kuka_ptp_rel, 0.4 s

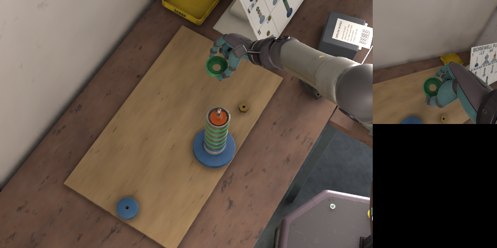R joints -4 42 -42 109 -57 -24 117, 573 -240 237, 44 24 -86, 49 -87 0, 36, tips 15 10 124, 16 77 126, 6 45 63, -10 43 56, -22 41 51. Torso joints 785. Camera 515 514 1500, 7 -41 -91, -98 -20 1

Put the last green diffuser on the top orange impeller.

PTP_REL {A1 -7.60, A2 -13.17, A3 2.31, A4 6.97, A5 -6.60, A6 7.46, A7 0.47}
GRIP(20.9)
